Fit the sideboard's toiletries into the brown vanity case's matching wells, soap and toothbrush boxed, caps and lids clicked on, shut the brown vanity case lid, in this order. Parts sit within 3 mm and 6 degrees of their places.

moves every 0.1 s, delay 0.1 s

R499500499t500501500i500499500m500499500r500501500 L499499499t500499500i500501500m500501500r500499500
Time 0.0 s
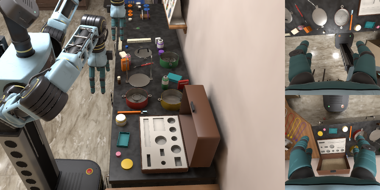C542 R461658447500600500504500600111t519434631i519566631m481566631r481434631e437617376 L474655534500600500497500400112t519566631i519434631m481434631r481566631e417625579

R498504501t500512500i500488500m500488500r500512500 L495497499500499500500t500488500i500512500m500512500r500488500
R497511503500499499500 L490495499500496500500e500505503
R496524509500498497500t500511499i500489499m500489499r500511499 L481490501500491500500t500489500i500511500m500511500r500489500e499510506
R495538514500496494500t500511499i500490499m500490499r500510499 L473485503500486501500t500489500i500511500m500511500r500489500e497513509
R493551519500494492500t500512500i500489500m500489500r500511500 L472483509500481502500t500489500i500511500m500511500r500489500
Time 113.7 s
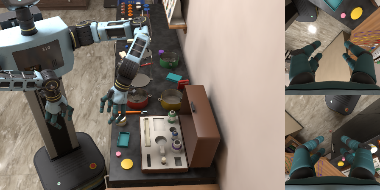C542 R414712442500600500557500582040t519472631i519528631m481528631r481472631e349629412 L465698438461589476552500415056t518536631i519464631m481464631r481536631e499649528

L440480488498519504500
L448483490499514503500
L461487493499510503500
L477492497
hold
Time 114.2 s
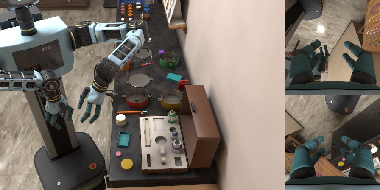C542 R414712442500600500557500582040t519472631i519528631m481528631r481472631e349629412 L444691433453587485531500405056t518536631i519464631m481464631r481536631e495646514

hold
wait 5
L499500501
hold
hold
L499500500 B499500502
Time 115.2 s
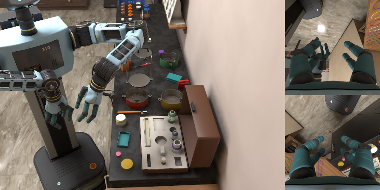C542 R414712442500600500557500582040t519472631i519528631m481528631r481472631e349629412 L442691433452586485530500405056t518536631i519464631m481464631r481536631e495646513

B496503512
B491508528
L500499503 B485512546
B481515559
B478517568
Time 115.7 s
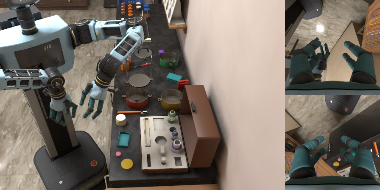C542 R419712448501600501551499586040t519472631i519528631m481528631r481472631e357629415 L448691441453587482537501407056t518536631i519464631m481464631r481536631e495646526

B477518569
B478517566
B482514556
B486511543
B492506525
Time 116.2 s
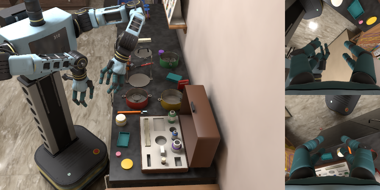C542 R435711477500600500530500595040t519472631i519528631m481528631r481472631e382629428 L465691477459586471558500418056t518536631i519464631m481464631r481536631e491646568

B497503512
B497505515
B493511530
B489517548
R499498508 B486521561
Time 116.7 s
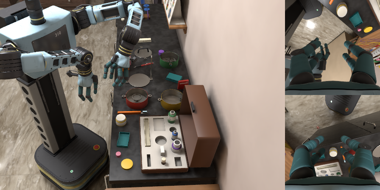C542 R439712485500600501522499598040t519472631i519528631m481528631r481472631e390630434 L468691487461587469564501423056t518536631i519464631m481464631r481536631e487646583

B484524569
B484524569
B486522564
B488518553
B491513539
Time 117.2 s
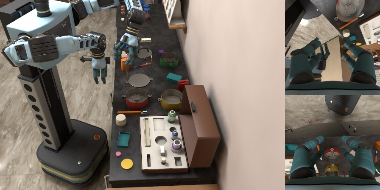C542 R450712518500600500499500600040t519472631i519528631m481528631r481472631e414629455 L478691527470586460580500440056t518536631i519464631m481464631r481536631e474646622

B495507521
B498505512
B499508518
B498514534
B496521551
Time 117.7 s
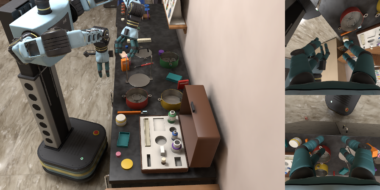C542 R452712529500600501489499599040t519472631i519528631m481528631r481472631e422630465 L479691541474587458585501448056t518536631i519464631m481464631r481536631e466646637

B494526563
B493529570
B494528570
B494526564
B495521553
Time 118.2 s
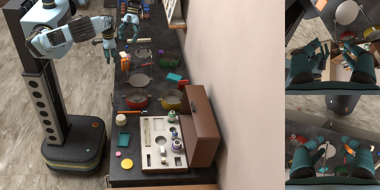C542 R457712562500600500468500595040t519472631i519528631m481528631r481472631e442629491 L481691580484586452595500468056t518536631i519464631m481464631r481536631e447646669

B497515537
B499507519
hold
hold
hold
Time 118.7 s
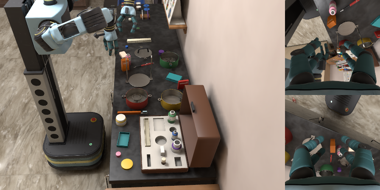C542 R456712579500600500457500590040t519472631i519528631m481528631r481472631e450630507 L478691599489586451598500479056t518536631i519464631m481464631r481536631e435646684

hold
hold
L498506501t500498500i500501500m500501500r500499500
L499515499t500495499i500507499m500507499r500492499
L499530498t500495500i500505500m500505500r500495500
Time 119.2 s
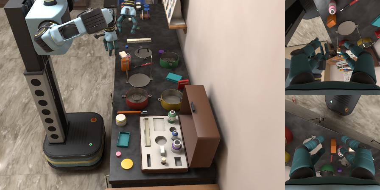C542 R456712578500600500457500590040t519472631i519528631m481528631r481472631e450629507 L478691598489586451598500479055t518536631i519464631m481464631r481536631e435646684

L499543498t500495499i500508499m500508499r500492499
L498554498t500488498i500517497m500517497r500484497
L498558499t500501500i500499500m500500501r500501500
L498556499500500499500t500503501i500495501m500495501
L498550499t500506501
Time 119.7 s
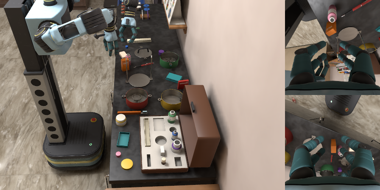C542 R456712578500600500457500590040t519472631i519528631m481528631r481472631e450629507 L478709598489586451598501479032t518525630i519477629m481477630r481523629e436653684

L498537499r500504501
L498523499
L499511499
hold
hold
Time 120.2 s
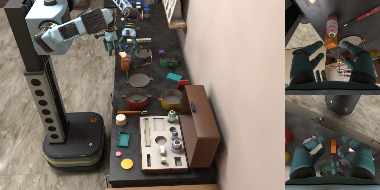C542 R456712578500600500457500590040t519472631i519528631m481528631r481472631e450629507 L478724597489586451598500478046t518531631i519469631m481469631r481531631e437659683

hold
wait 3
L498506501e501501499
L498514502e502504498
L498524502e503508496
L499529501
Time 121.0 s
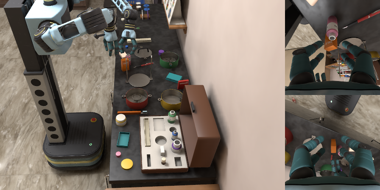C542 R456712578500600500457500590040t519472631i519528631m481528631r481472631e450629507 L478727598489587451598500479046t518531631i519469631m481469631r481531631e438660683

L499525501
L499518500
hold
L499504499
hold
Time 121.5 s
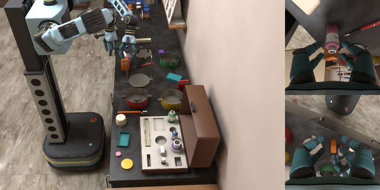C542 R456712578500600500457500590040t519472631i519528631m481528631r481472631e450629507 L478736598489586451598500479046t518531631i519469631m481469631r481531631e438663682

hold
hold
Lt500494500i500506500m500506500r500494500
L499499500500501500500t500488500i500512500m500512500r500488500
Lt500488500i500512500m500512500r500488500
Lt500497499i500504499m500505499r500495499
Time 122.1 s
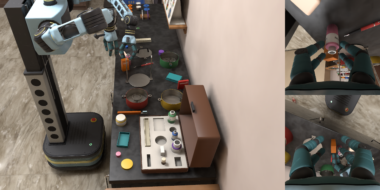C542 R456712578500600500457500590040t519472631i519528631m481528631r481472631e450629507 L478736598489587451598500478031t518523631i519476631m481476631r481524631e438664682

Lt500494497i500511496m500511496r500489496
Lt500488495i500521492m500518493r500482493
Lt500485495i500523491m500520492r500480492
L499498499500499500500t500484495i500524491m500515494r500485494
L499494499m500508497r500492497
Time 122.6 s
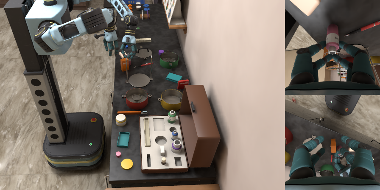C542 R456712578500600500457500590040t519472631i519528631m481528631r481472631e450629507 L478736598489586451597500478025t518521630i519479630m481496625r481504625e438664682

L502487498500498500500i500524491
L509475495500496500500
R500500500 L519465491500493500500
R505504505 L531459486500489500500
R512510511 L540460482501485500500
